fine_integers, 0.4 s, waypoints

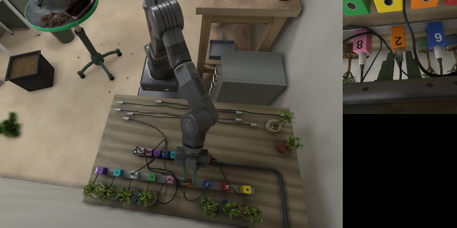R 743 237 71, 70 -1 -71, 2 100 0, 20. Base. Camera 784 221 740, -40 -11 -91, -11 99 -7
74251,23735,7091,217,23595,-26,2017,0,0,0

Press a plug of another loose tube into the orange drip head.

72495,23720,9037,212,23590,-39,2020,-9,-4,-1
